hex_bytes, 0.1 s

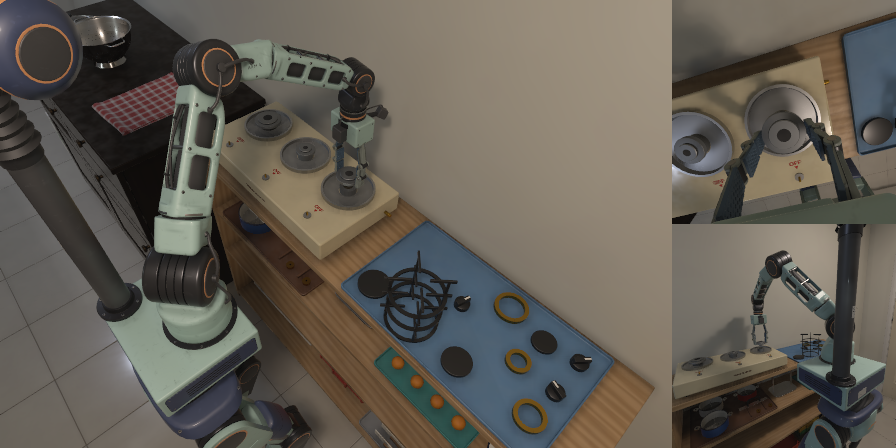R 42 830 898, -2 100 -2, 65 0 -76, 69. Base. Camera 980, 1 76 65, 100 -1 0

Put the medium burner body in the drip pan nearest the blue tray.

8047F980C800800800916800800800
